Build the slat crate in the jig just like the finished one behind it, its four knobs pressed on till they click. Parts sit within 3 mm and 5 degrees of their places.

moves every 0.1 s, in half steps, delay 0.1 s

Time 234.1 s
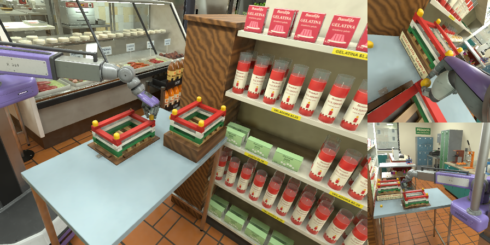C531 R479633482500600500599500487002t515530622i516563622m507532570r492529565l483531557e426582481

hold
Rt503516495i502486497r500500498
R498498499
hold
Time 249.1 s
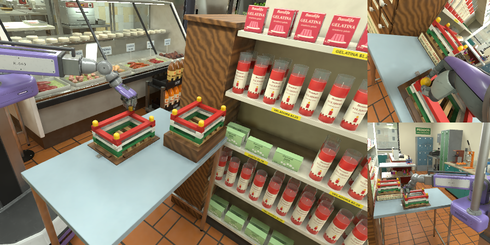C531 R449635503500600500599500486002t517532621i515564622m507533570r492529564l483531556e396583498

R499502497t500506498i501495499r500500499
Rt500499500i500500499r500500499l500500499
Rr499500500l499500500
Rt500499500i500501500r499500500l500500501
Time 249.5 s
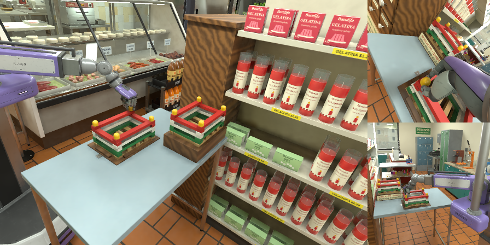C531 R449635503500600500599500486004t516530622i515565623m507533570r492529564l483531556e396583498

Ri500501500r500500501l500500501
Rt500498500i500503500r501500500l501500500
R498496499t500494500i500506500m500500503r500500502l501500502
R498482499t499493500i500507500m500502505r499501505l500500505
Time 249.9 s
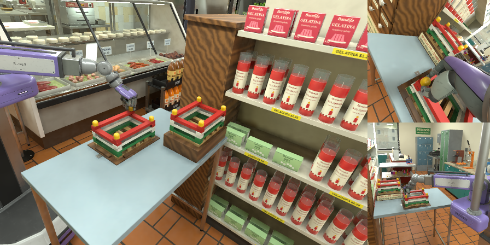C531 R449635503500600500599500486007t516528622i515567623m507533570r492529565l483531556e396583498

R500466500m500501508r499501506l500500507
R508456498i500502500m499502511l500501510
R520458498r500501503l500501507
R527474497499500502500m499502504r500501503
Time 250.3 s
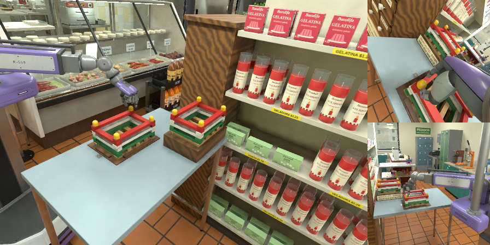C531 R450629503500600500599500486016t516522622i515573623m507534581r492530572l482531565e397579498

R531492499m500501503r500501503
R522506499m500501503r500501503l500501502
R513512498l500501502
R504512498m500501502r500500502l500501502
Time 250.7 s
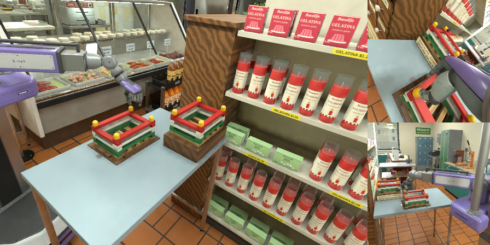C531 R455628503499600500599501486017t516522622i515573623m506536585r492531576l482532568e402577498

R501512498
R498510499m500500501l500500501
R498514499t499500501l500500502
R499518497
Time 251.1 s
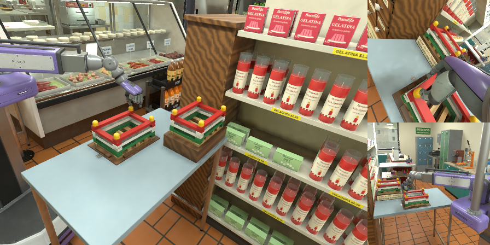C531 R455630503499600500599501486017t516522621i515573623m506536587r492531578l482533570e403579498

R499520497
hold
hold
R502520497t499498502
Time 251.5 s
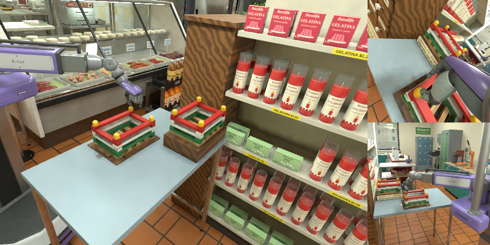C531 R455630503499600500599501486016t515523621i515573623m506536587r492531578l482532571e404579498

hold
hold
R499496497
R500468496
R495430488t499497502
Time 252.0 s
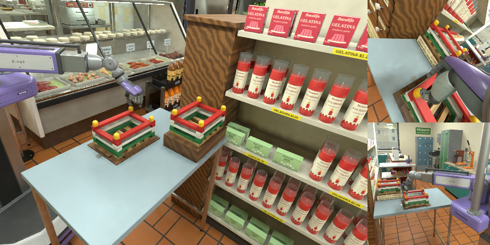C531 R455629503498600500599502486017t515522622i515573623m506536587r492531578l482532571e404579498

R486402476t500499500
R475400455t500501499
R468412440
R466430434
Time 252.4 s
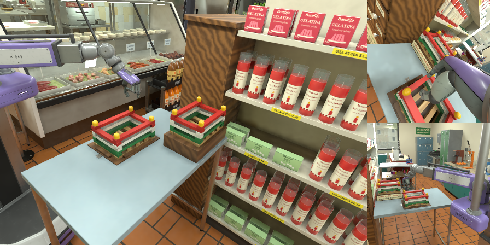C531 R453613498500600500599500486018t515521622i515573623m506536587r492531578l482532571e401567495

R471446439
R479468460
hold
hold
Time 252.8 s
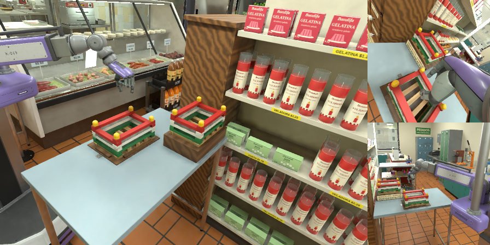C531 R448604488500600500599500486018t515522622i515573623m506536587r492531578l482532571e396558486

hold
hold
hold
hold
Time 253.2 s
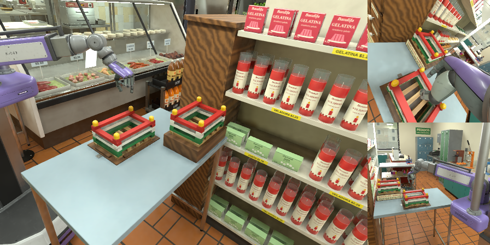C531 R448604488500600500599500486018t515522622i515573623m506536587r492531578l482532571e395558486

hold
hold
hold
hold
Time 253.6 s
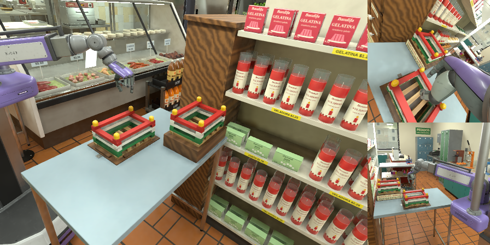C531 R448604488500600500599500486018t515522622i515573623m506536587r492531578l482532571e395558486

hold
hold
hold
hold
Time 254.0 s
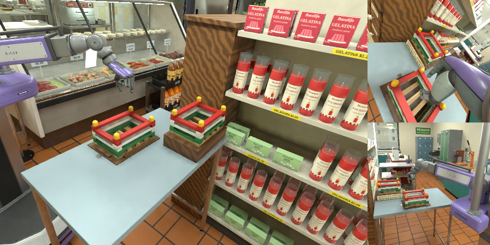C531 R448604488500600500599500486018t515522622i515573623m506536587r492531578l482532571e395558486

done
